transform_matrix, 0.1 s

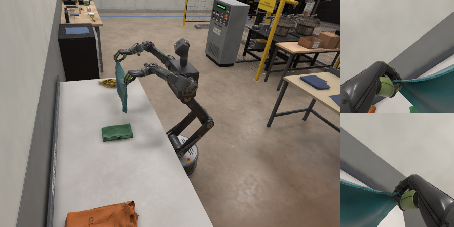R 531 -238 1193, 57 0 -82, 82 -1 57, 0, tips 15 45 122, 22 59 125, 4 57 124, -13 54 122, -28 56 109. L 528 147 1191, 57 0 -82, -82 0 -57, 0, tips 15 -42 123, 21 -58 126, 4 -57 125, -12 -52 122, -27 -54 109. Base. Camera 802 1637 2001, -32 -75 -58, -94 34 8
right matrix: 0.008 0.818 0.575 0.531 1.000 -0.011 0.002 -0.238 0.008 0.575 -0.818 1.193; gripper: 0.000; thumb: 0.015 0.045 0.122; index: 0.022 0.059 0.125; middle: 0.004 0.057 0.124; ring: -0.013 0.054 0.122; little: -0.028 0.056 0.109
left matrix: 0.000 -0.822 0.569 0.528 -1.000 0.003 0.005 0.147 -0.006 -0.569 -0.822 1.191; gripper: 0.000; thumb: 0.015 -0.042 0.123; index: 0.021 -0.058 0.126; middle: 0.004 -0.057 0.125; ring: -0.012 -0.052 0.122; little: -0.027 -0.054 0.109
base: 0.000 0.000 0.000

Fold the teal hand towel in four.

right matrix: 0.008 0.833 0.553 0.518 1.000 -0.011 0.002 -0.242 0.007 0.553 -0.833 1.188; thumb: 0.018 0.059 0.116; index: 0.021 0.048 0.121; middle: 0.004 0.053 0.122
left matrix: 0.000 -0.833 0.553 0.516 -1.000 0.000 0.000 0.146 0.000 -0.553 -0.833 1.186; thumb: 0.017 -0.060 0.115; index: 0.020 -0.045 0.121; middle: 0.004 -0.051 0.122
